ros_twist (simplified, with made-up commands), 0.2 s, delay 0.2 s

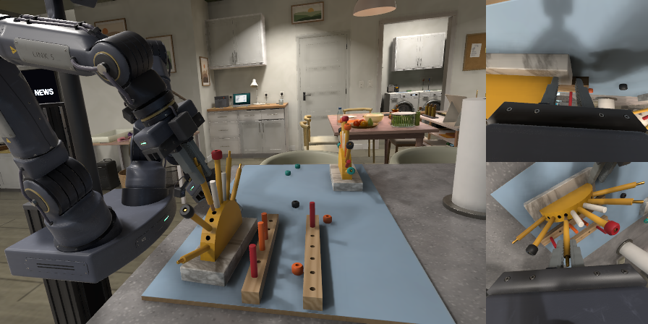R 451 -278 212, 36 27 -89, 34 86 39, 11. L 450 -87 55, 70 -20 -68, 26 97 -2, 30. Base. Camera 648 -762 361, -23 94 -25, 97 22 -7

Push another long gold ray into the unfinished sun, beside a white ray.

right_twist: {linear: {x: -0.003, y: 0.013, z: -0.014}, angular: {x: 0.00, y: 0.00, z: 0.00}}
right_gripper: {position: 0.000}
left_twist: {linear: {x: 0.000, y: 0.000, z: 0.000}, angular: {x: 0.00, y: 0.00, z: 0.00}}
left_gripper: {position: 0.030}
cmd_vel: {linear: {x: 0.000, y: 0.000}, angular: {z: 0.00}}
